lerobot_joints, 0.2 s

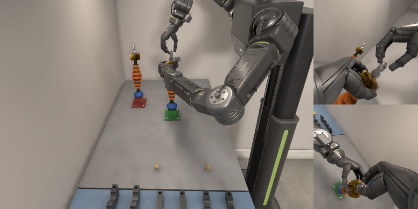R joints 135 29 -125 127 90 -54 80, 412 -59 365, -21 -6 -98, 95 24 -21, 16, tips 12 24 104, 17 53 105, 4 53 105, -10 54 102, -24 53 92. L joints 45 40 -72 109 134 -14 6, 416 -65 297, -43 -90 -9, -90 43 -1, 49, tips 12 -8 105, 18 -70 105, 3 -70 105, -10 -70 102, -24 -67 92. Torso joints 839. Base. Camera 412 975 663, 7 -87 -49, -100 -5 -4
{"right_j1.pos": 135.0, "right_j2.pos": 28.8, "right_j3.pos": -125.1, "right_j4.pos": 127.2, "right_j5.pos": 90.1, "right_j6.pos": -54.3, "right_j7.pos": 79.8, "right_grip.pos": 20, "right_thumb_x.pos": 12.3, "right_thumb_y.pos": 24.5, "right_thumb_z.pos": 104.3, "right_index_x.pos": 17.2, "right_index_y.pos": 53.1, "right_index_z.pos": 105.1, "right_middle_x.pos": 3.9, "right_middle_y.pos": 53.0, "right_middle_z.pos": 105.3, "right_ring_x.pos": -10.1, "right_ring_y.pos": 54.0, "right_ring_z.pos": 101.9, "right_little_x.pos": -23.6, "right_little_y.pos": 53.2, "right_little_z.pos": 91.9, "left_j1.pos": 44.5, "left_j2.pos": 40.1, "left_j3.pos": -71.8, "left_j4.pos": 109.4, "left_j5.pos": 134.2, "left_j6.pos": -14.4, "left_j7.pos": 5.8, "left_grip.pos": 61, "left_thumb_x.pos": 12.2, "left_thumb_y.pos": -8.2, "left_thumb_z.pos": 104.7, "left_index_x.pos": 17.8, "left_index_y.pos": -69.7, "left_index_z.pos": 105.4, "left_middle_x.pos": 3.5, "left_middle_y.pos": -70.1, "left_middle_z.pos": 105.1, "left_ring_x.pos": -10.3, "left_ring_y.pos": -69.6, "left_ring_z.pos": 102.3, "left_little_x.pos": -23.5, "left_little_y.pos": -66.7, "left_little_z.pos": 91.6, "t1.pos": 839.1, "forward.pos": 0.0, "left.pos": 0.0, "turn_left.pos": 0.0}

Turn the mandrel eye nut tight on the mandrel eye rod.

{"right_j1.pos": 128.5, "right_j2.pos": 38.0, "right_j3.pos": -119.7, "right_j4.pos": 124.9, "right_j5.pos": 100.4, "right_j6.pos": -48.3, "right_j7.pos": 28.6, "right_grip.pos": 21, "right_thumb_x.pos": 12.7, "right_thumb_y.pos": 24.6, "right_thumb_z.pos": 104.4, "right_index_x.pos": 17.2, "right_index_y.pos": 53.7, "right_index_z.pos": 105.2, "right_middle_x.pos": 3.9, "right_middle_y.pos": 53.7, "right_middle_z.pos": 105.5, "right_ring_x.pos": -10.1, "right_ring_y.pos": 54.4, "right_ring_z.pos": 101.9, "right_little_x.pos": -22.6, "right_little_y.pos": 56.2, "right_little_z.pos": 91.9, "left_j1.pos": 44.6, "left_j2.pos": 40.1, "left_j3.pos": -71.8, "left_j4.pos": 109.4, "left_j5.pos": 134.2, "left_j6.pos": -14.5, "left_j7.pos": 5.8, "left_grip.pos": 42, "left_thumb_x.pos": 13.1, "left_thumb_y.pos": -30.2, "left_thumb_z.pos": 101.7, "left_index_x.pos": 16.9, "left_index_y.pos": -57.6, "left_index_z.pos": 104.1, "left_middle_x.pos": 3.5, "left_middle_y.pos": -64.0, "left_middle_z.pos": 105.0, "left_ring_x.pos": -10.0, "left_ring_y.pos": -66.5, "left_ring_z.pos": 101.9, "left_little_x.pos": -23.5, "left_little_y.pos": -66.6, "left_little_z.pos": 91.6, "t1.pos": 838.9, "forward.pos": 0.0, "left.pos": 0.1, "turn_left.pos": 0.0}
